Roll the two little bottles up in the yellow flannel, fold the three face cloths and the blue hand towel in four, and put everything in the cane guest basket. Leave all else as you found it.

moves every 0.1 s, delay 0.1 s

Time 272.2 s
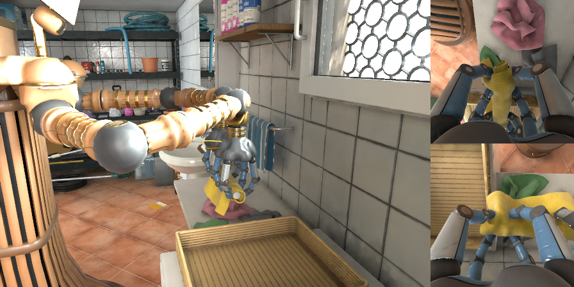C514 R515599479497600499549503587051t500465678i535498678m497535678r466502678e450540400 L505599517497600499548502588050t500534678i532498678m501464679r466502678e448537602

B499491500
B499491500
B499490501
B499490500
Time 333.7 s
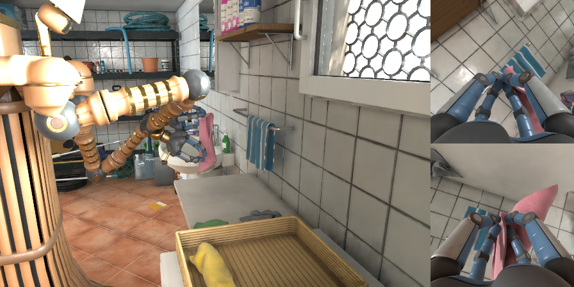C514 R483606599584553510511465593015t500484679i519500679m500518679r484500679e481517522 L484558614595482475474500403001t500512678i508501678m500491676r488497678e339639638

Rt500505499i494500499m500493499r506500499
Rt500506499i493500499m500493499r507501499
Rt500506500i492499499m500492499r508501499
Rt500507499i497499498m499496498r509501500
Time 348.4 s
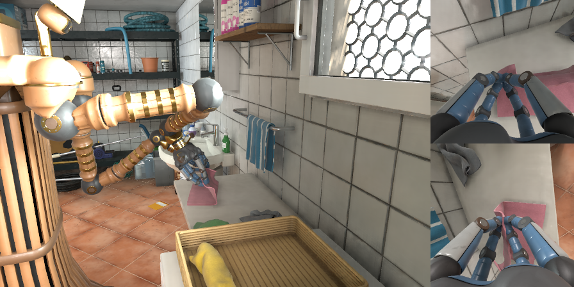C514 R485627571554583487448545573002t500490681i513503680m502512681r490498684e492524496 L486627622584553497530447421001t500511678i508501678m500491676r490501677e341647616

R482513499500500493500 L483513499e465479545
R484513499500500493500 L485513499t500498501i497499501m500500503r501499502e472479541
R492508499 L492507499t500497501r502499502e487488522
R498502499 Lt500495500i494500502m500503501r504499501e498496507
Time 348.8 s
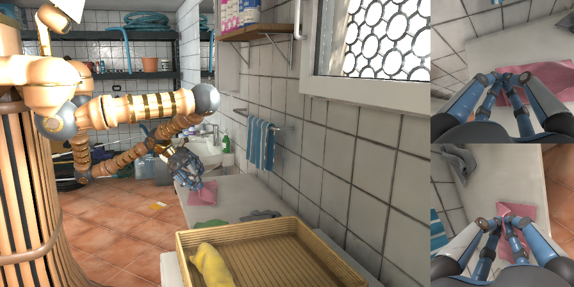C514 R478633571562577487453550573002t500490681i513503680m502511681r490498684e490529507 L479633622585553496530447421005t500513681i510500681m499488680r488500680e325638635

Lt500492498i491500499m501508500r509500500
Lt500490499m501510500r510500499
Lt500491497i493500495m501509497r509500496
Lt500494496i496500495m500507495r505500495
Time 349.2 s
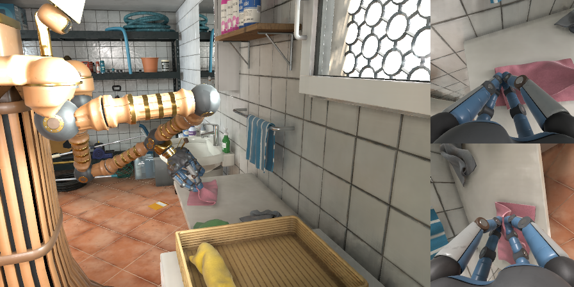C514 R479633571562577487453550573002t500490681i513503680m502511681r490498684e490529506 L479633622585553496529447421005t500512683i509499683m500487685r490500684e325638635

Li496501495m500507494
Li496500496
Lt500494496i494500496m500508495r506500496
Li493500496m500509495r507500496
Lt500494497m500510495r508500496
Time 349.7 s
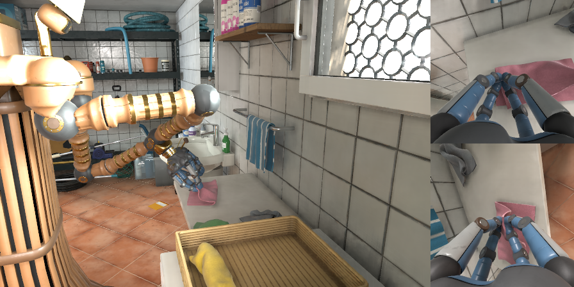C514 R479633571562578487453550573002t500490681i513503680m502511681r490498684e490529506 L479633622585553496529447421004t500511681i510499681m500487682r489499681e325638635

Lt500493496i492501495m500511494r509500495
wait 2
L499499498500500503500t500495497i494501496m500509495r506500496e508499505
L499499497500500506500t500504499i503501498m500499497r497500498e515497512
L500499497501500509500t500515499i515502499m500488498r485499499e523494519
L500498497501500512500t500513497i519501499m500483498r481499499
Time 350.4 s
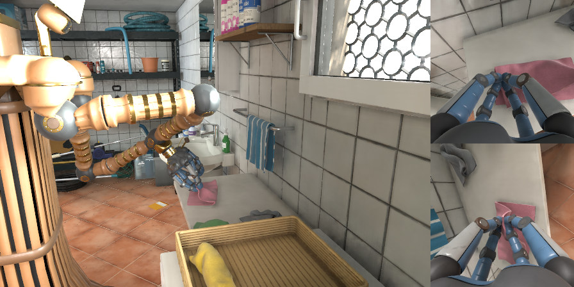C514 R479633571562577487453550573002t500490681i513503680m502511681r490498684e490529506 L479633622581558496532449421007t500513680i512499679m500486680r488499679e330636640

L500498495501500514500t500514499m500486499r484500500e539498512
L499499494501500515500i508500500m500492500r492501500e541496514
L499499495501499515500t500504501e543491517
L499499495501499516500
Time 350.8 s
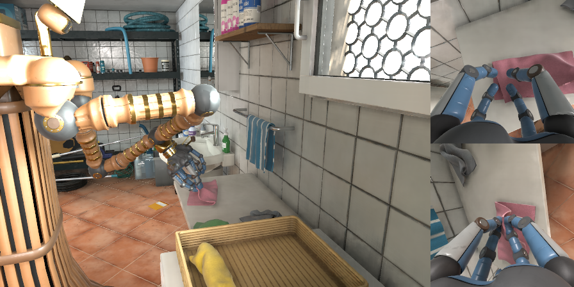C514 R479633571562577487453550573002t500490681i513503680m502511681r490498684e490529506 L479634620567574496542458420038t500529678i529500679m500472679r471499679e347634646

L499500495501500516500
L499500495501500516500t500499500m500501500r501501500
L499500496501500516500
L499501495501499516500e540478516
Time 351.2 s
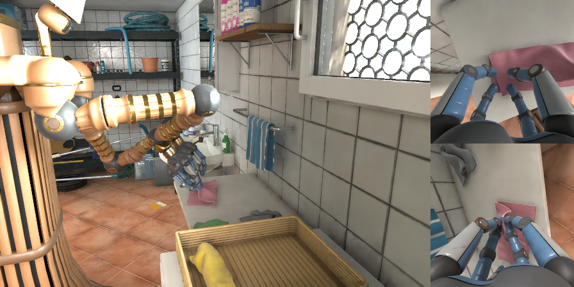C514 R479633571562577487453550573002t500490681i513503680m502511681r490498684e490529507 L478635619550587497551468420038t500529679i529500678m500471679r471500679e361629652

L499502495501498516500
L498504495501498516500
L498506495500498516500
L498507495500497516500e531482506
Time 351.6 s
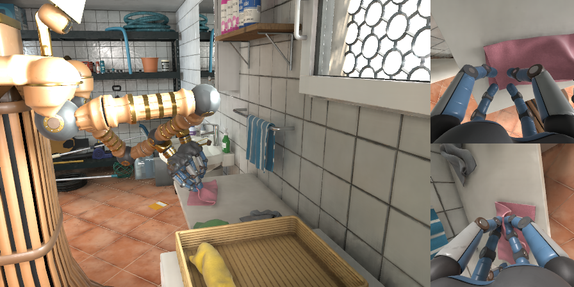C514 R479633571562577487453550573002t500490681i513503680m502511681r490498684e490529507 L476637617524597499559485421036t500528679i529500678m500472679r472500679e380620657

L498506495501498514500e527477512
L498505497501498512500e522475514
L498504497500499509500e515480511
L498503498500499506500e510487507
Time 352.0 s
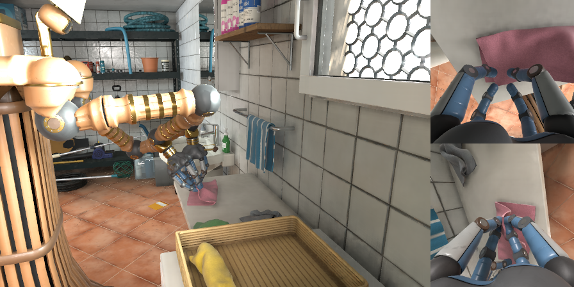C514 R479633571562577487453550573002t500490681i513503680m502511681r490498684e490529507 L475640616504600501564498423036t500528679i529500678m500472679r472500679e390610662

hold
hold
hold
L500500498e501495503
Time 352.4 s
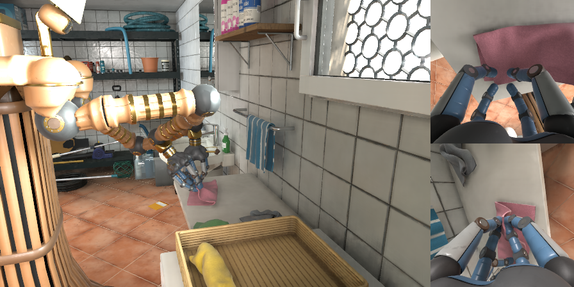C514 R479633571562578487453550573002t500490681i513503680m502511681r490498684e490529507 L475641615500600500564500424036t500528679i529500678m500472679r472500679e391609663

L500502498e502492506
L500504498e502492506
L500505497e501493505
L501506498e501496503
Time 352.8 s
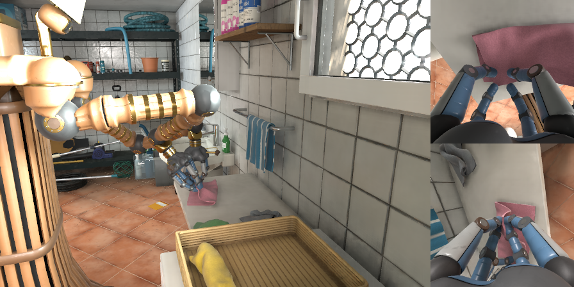C514 R479633571562578487453550573002t500490681i513503680m502511681r490498684e490529507 L475642615500600501564500424036t500528679i529500678m500472679r472500679e391606666

L500507498
L499506498
L499504498
L499503499
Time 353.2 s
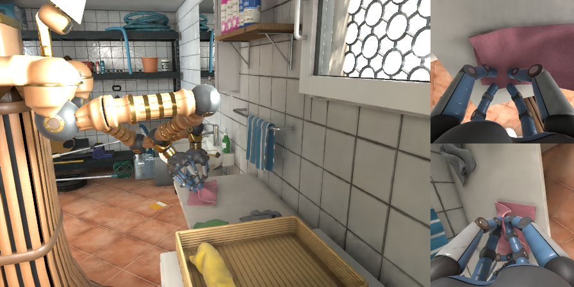C514 R479633571562578487453550573002t500490681i513503680m502511681r490498684e490529506 L475645615500600501564500424036t500528679i529500678m500472679r472500679e390606666

L499502499
hold
Li499500500m500499500
hold
Li499500501r499500501
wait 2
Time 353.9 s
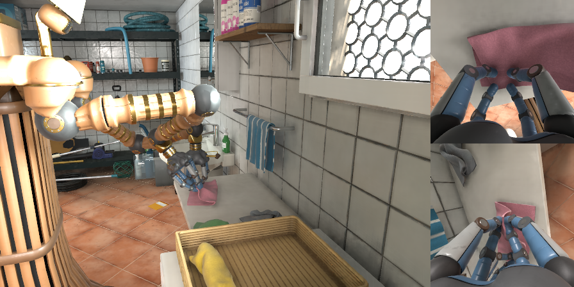C514 R479633571562578487453550573002t500490681i513503680m502511681r490498684e490529507 L475646614501600500564500424036t500528679i528500679m500472678r472500679e390607665

Lt500496500i495500500m500504500r505500500
Li494500499
Lt500495500i494500499m500504500r506500499
Lt500495500i494500500m500504500r506500500
Lt500495500i495500500m500505500r505500500
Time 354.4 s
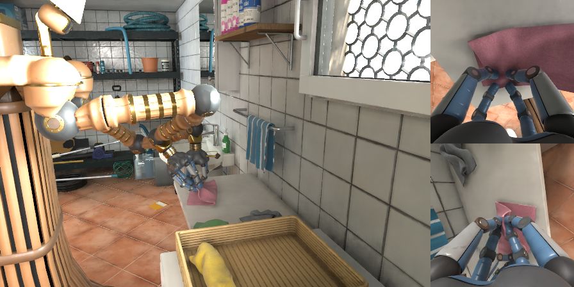C514 R479633571562578487453550573002t500490681i513503680m502511681r490498684e490529507 L475646614500600500564500424027t500523679i522500679m500476679r478500679e390607665

Lt500495500i495500500m500505500r505500500
Lt500495500i494500500m500505500r506500500
Lt500495500i494500500m500506500r506500500
Lt500494499i493500499m500507499r507500499
